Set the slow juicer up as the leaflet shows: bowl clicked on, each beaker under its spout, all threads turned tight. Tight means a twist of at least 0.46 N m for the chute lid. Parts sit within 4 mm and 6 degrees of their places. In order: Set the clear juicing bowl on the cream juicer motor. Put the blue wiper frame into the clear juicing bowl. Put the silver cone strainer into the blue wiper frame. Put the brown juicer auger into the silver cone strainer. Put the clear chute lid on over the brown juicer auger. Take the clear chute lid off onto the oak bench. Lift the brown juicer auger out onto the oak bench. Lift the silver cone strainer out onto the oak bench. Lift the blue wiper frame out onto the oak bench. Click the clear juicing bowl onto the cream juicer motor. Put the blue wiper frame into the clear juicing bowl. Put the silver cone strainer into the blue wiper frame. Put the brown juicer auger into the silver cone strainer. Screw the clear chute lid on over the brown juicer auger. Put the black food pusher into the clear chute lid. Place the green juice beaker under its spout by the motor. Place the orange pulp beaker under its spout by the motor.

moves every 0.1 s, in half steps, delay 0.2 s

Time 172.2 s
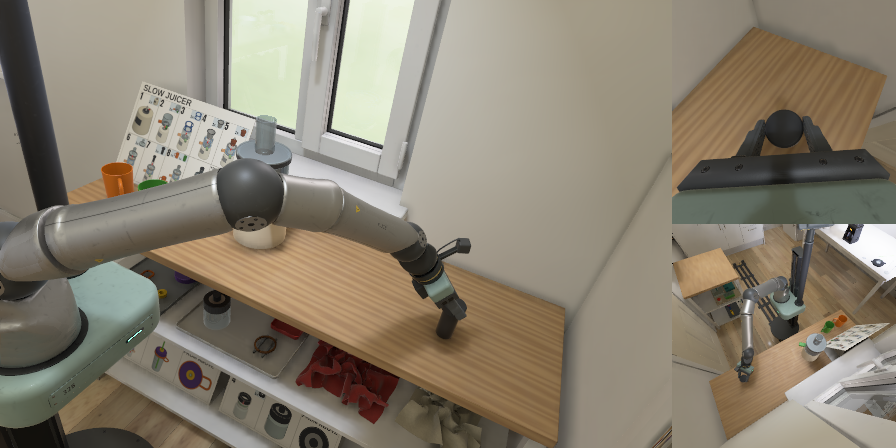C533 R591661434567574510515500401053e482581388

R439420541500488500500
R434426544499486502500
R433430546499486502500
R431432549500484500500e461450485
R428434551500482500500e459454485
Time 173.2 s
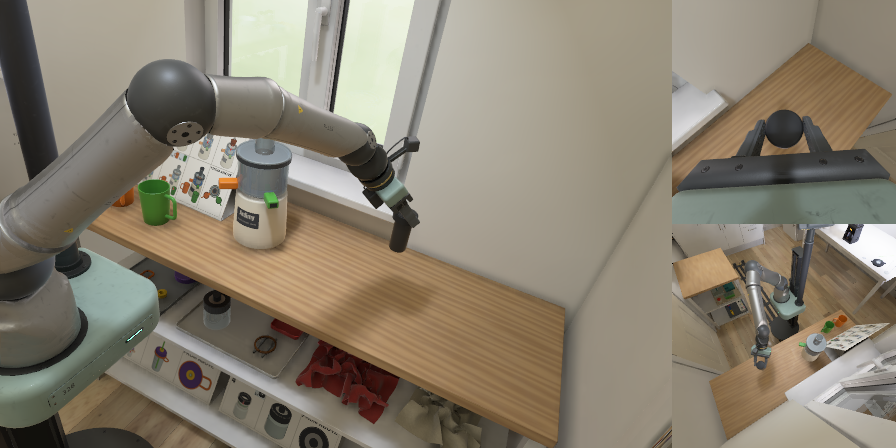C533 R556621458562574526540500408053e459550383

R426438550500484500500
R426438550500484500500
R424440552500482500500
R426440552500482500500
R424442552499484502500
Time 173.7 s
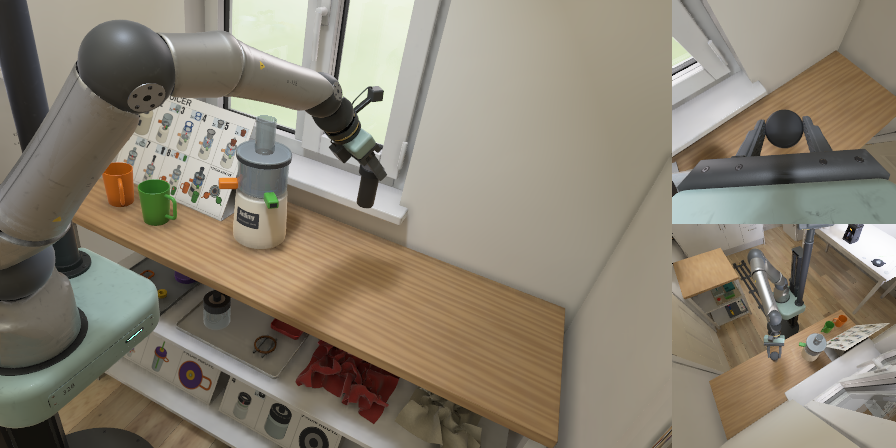C533 R537606471558573535552500415053e448541382

R424442552499484502500
R424444552500484500500
R424444552502484501500
R421448555502484501500
R419452555500484500500
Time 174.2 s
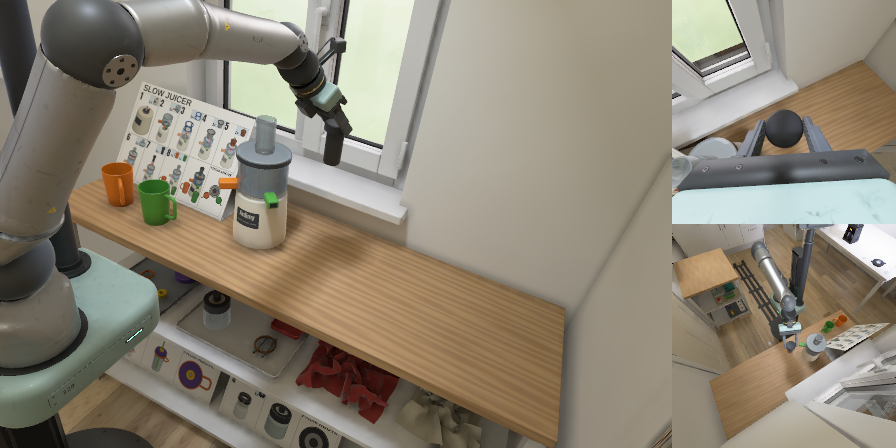C533 R514588487551574545566500425053e439536383

R416458558500482500500
R414464557500484500500
R414476557500488500500
R413486559500490500500
R426496550
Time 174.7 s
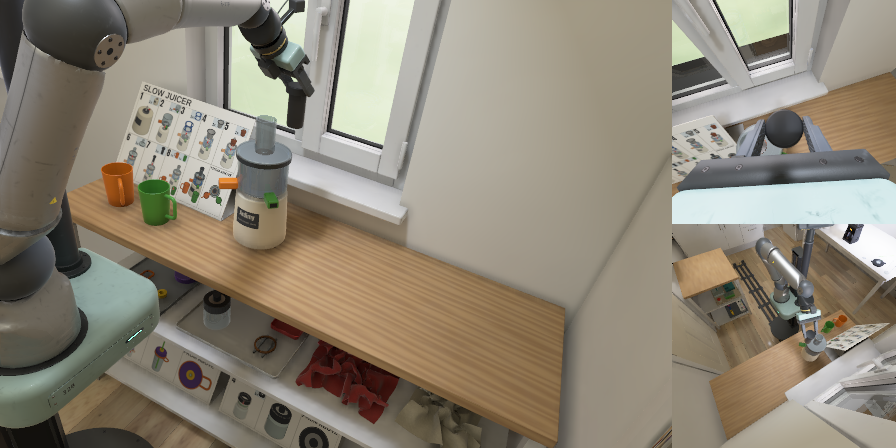C533 R490576502543574552577500436053e433533387

R444504539500496500500
R469506521
R490502508
hold
R500500500
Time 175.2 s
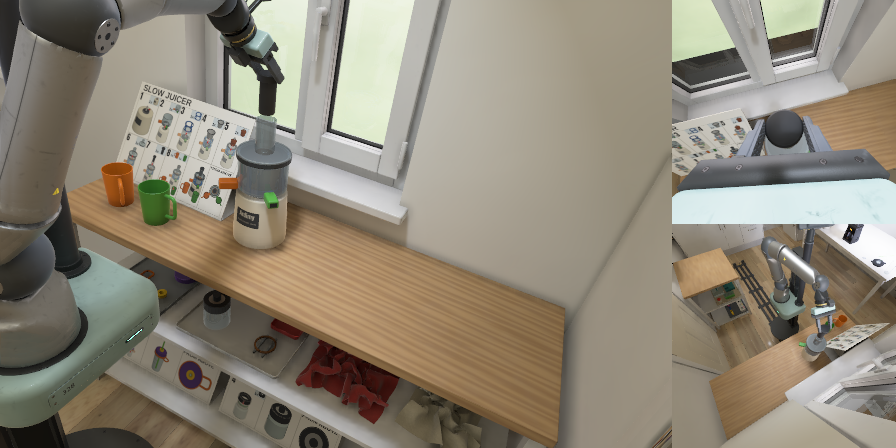C533 R475576513541574554580500440053e429531393

hold
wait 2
R500514500
R501532502
R501544502
R500552500
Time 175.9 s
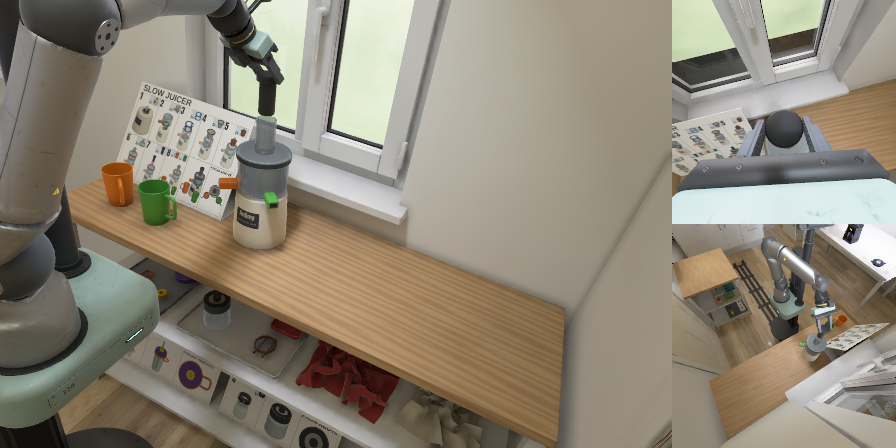C533 R475577513541574554580500440053e429531394

R499560498
R498562499
R500550500
R501536498
R500530500
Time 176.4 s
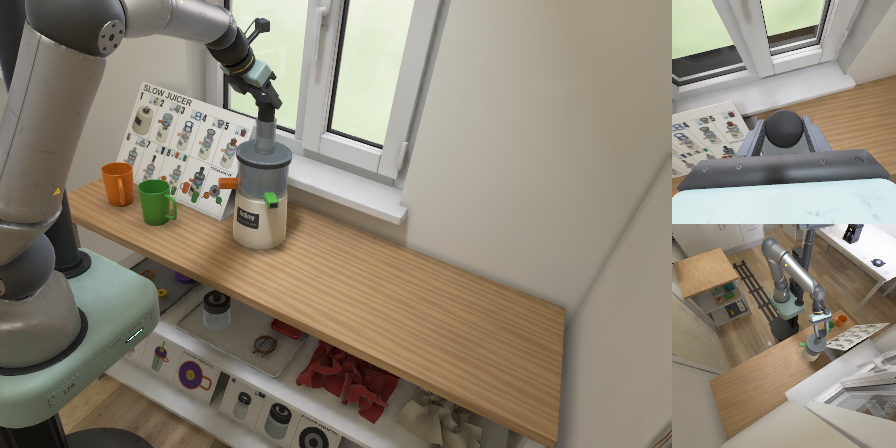C533 R475591513541574554580500440053e430532395

R500526500
R500514500
hold
hold
R500504500499500502533
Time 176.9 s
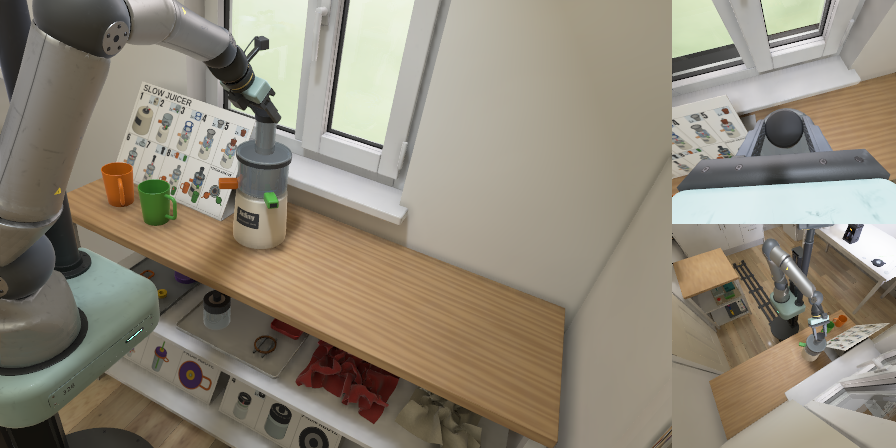C533 R475599513541573554580500440053e430532397

R500502500
R500500500
hold
hold
hold
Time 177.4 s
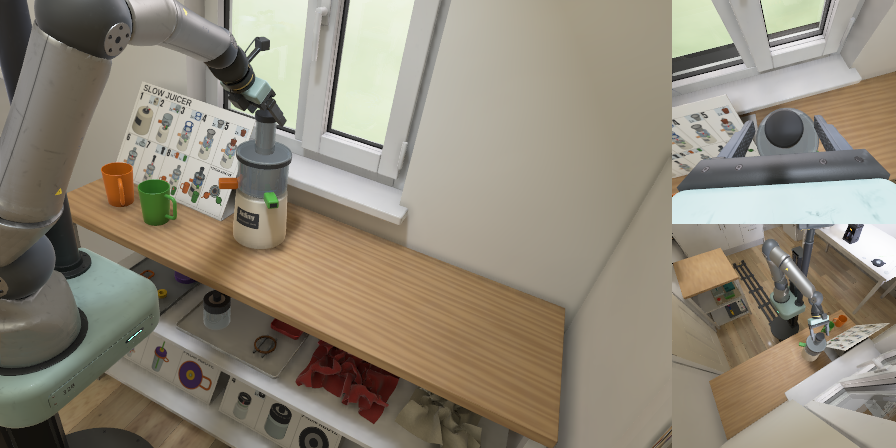C533 R475600513540574554580501440086e431533397

hold
R495480496
R486460492
R459456491498496499500
R432466492498490499493e463484477
R410492494498484501500
R401520498497478503488
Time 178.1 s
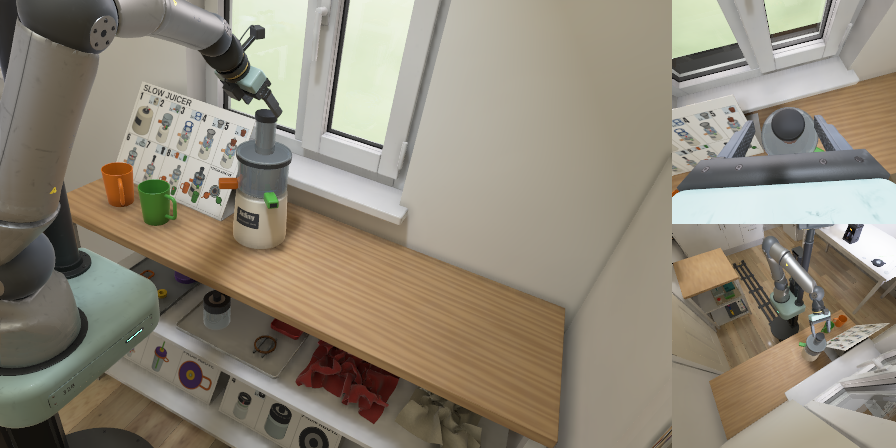C533 R471593512540574554580500441086e426531394

R403544505495474503500
R412560505495472503491
R418570505495472503500
R422574506496472501490
R426578505498472501500
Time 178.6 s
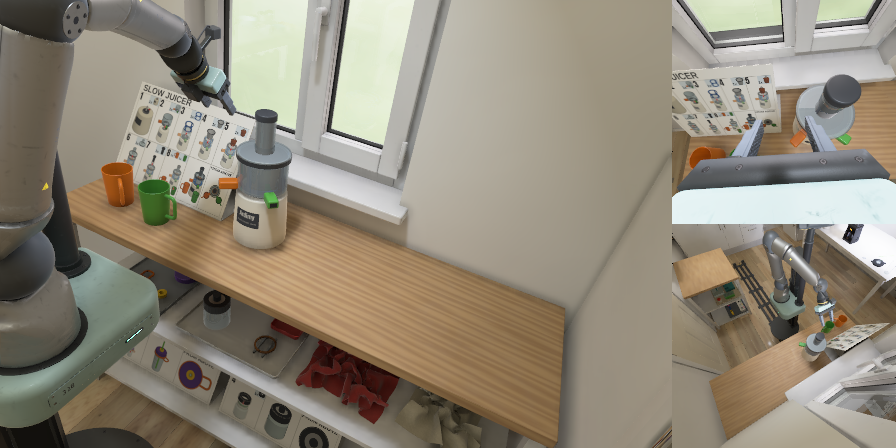C533 R445600512527576559591500459060e421529391

R431580504497474503491
R433582502495474503500
R432584504494472500495
R435586503496472501500
R439586502496474501500
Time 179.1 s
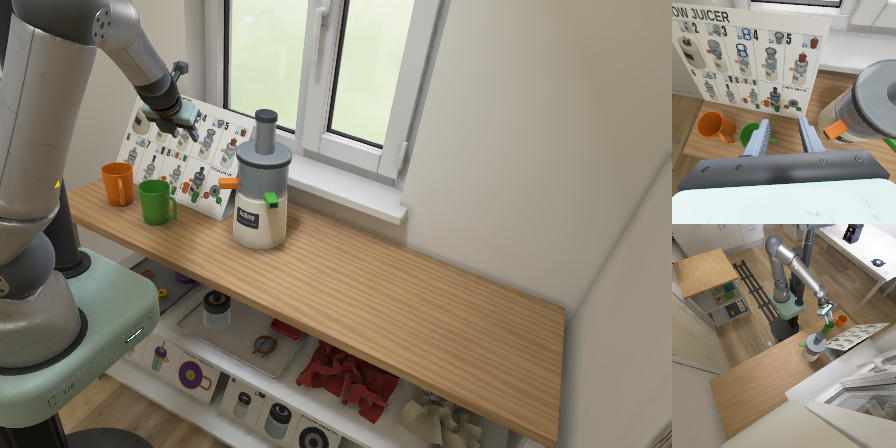C533 R427619513512579561598500481041e425531399

R443584503496476501500
R447582504496480501500e483516568
R455570504498486499500e477514562
R464558503498492499500
R477536502
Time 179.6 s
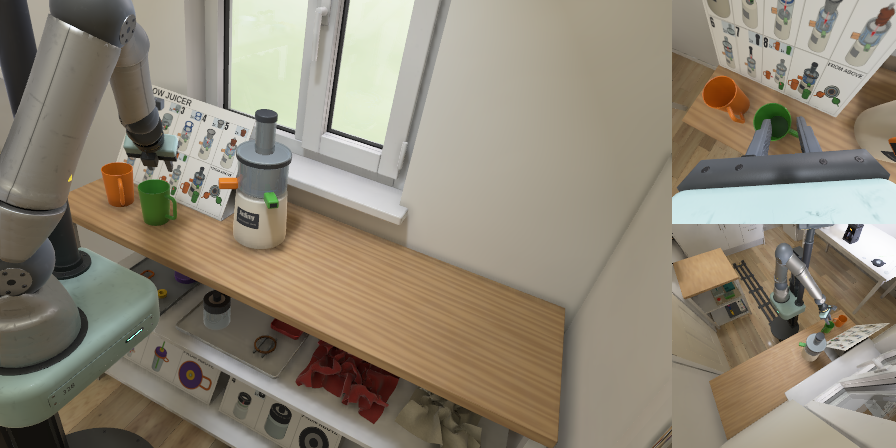C533 R409645514495582558600500507036e425535416

R493514502
R498502501
hold
hold
hold
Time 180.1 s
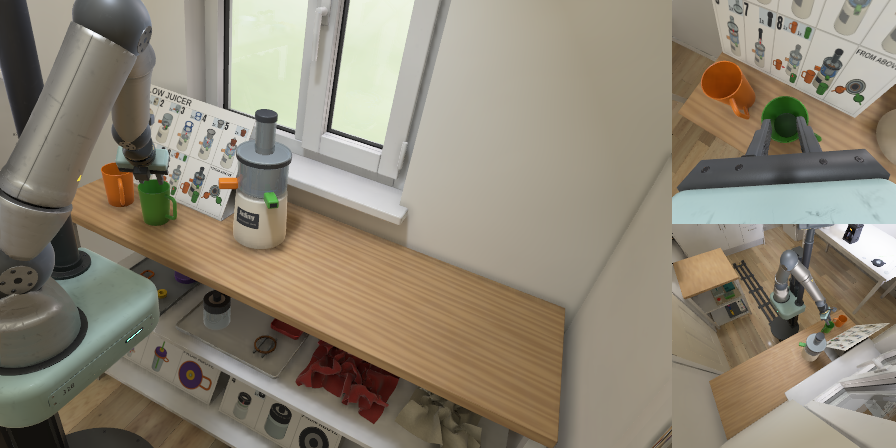C533 R403654515494582557599500511036e428539424

R500514508
R500530516
R499534518
R498528514
R500516508
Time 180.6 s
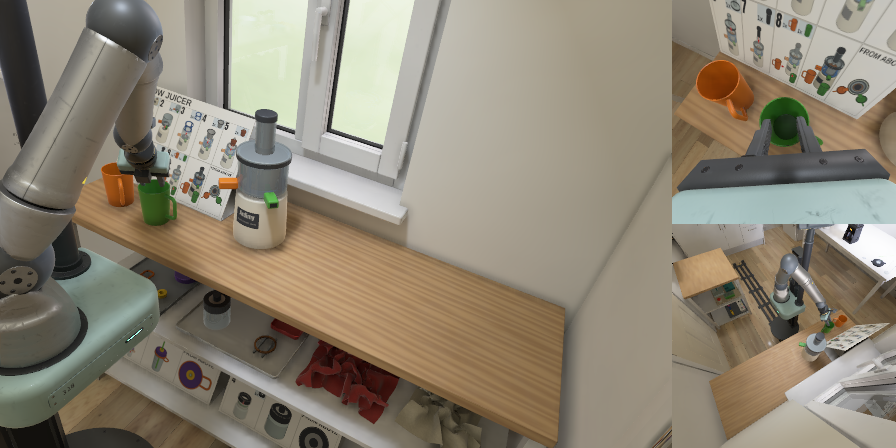C533 R403657516494582557599500511036e432542427

R501506504502500501529
R500498500
hold
hold
hold
